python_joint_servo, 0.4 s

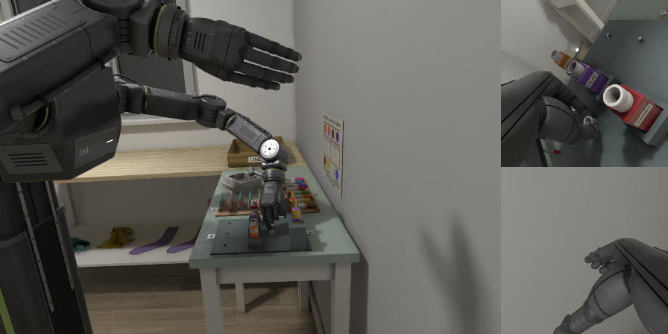R joints 61 71 -33 134 -132 72 -32, 522 -240 435, 72 66 -20, 60 -74 -29, 81, tips 13 -10 103, 18 89 104, 3 90 105, -11 90 102, -24 88 86. L joints 76 33 -103 77 121 -49 -82, 518 82 17, 9 -3 -100, 27 96 0, 3, tips 13 -28 105, 13 -51 106, 5 -37 62, -8 -34 55, -18 -33 50. Torso joints 709. Base. Camera 508 -695 398, -4 96 -27, 100 3 -6
right.servo_j([1.062, 1.235, -0.576, 2.335, -2.303, 1.258, -0.559])
right.gripper.move(0.081)
right.move_thumb(0.013, -0.010, 0.103)
right.move_index(0.018, 0.089, 0.104)
right.move_middle(0.003, 0.090, 0.105)
right.move_ring(-0.011, 0.090, 0.102)
right.move_little(-0.024, 0.088, 0.086)
left.servo_j([1.329, 0.576, -1.802, 1.347, 2.118, -0.850, -1.427])
left.gripper.move(0.003)
left.move_thumb(0.013, -0.028, 0.105)
left.move_index(0.013, -0.051, 0.106)
left.move_middle(0.005, -0.037, 0.062)
left.move_ring(-0.008, -0.034, 0.055)
left.move_little(-0.018, -0.033, 0.050)
torso.move(0.709)
base.move(0.000, 0.000, 0.000)

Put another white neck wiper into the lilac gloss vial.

left.servo_j([1.345, 0.589, -1.804, 1.375, 2.114, -0.851, -1.407])
left.gripper.move(0.000)
left.move_thumb(0.013, -0.031, 0.104)
left.move_index(0.013, -0.049, 0.105)
left.move_middle(0.005, -0.037, 0.061)
left.move_ring(-0.008, -0.034, 0.053)
left.move_little(-0.018, -0.033, 0.049)
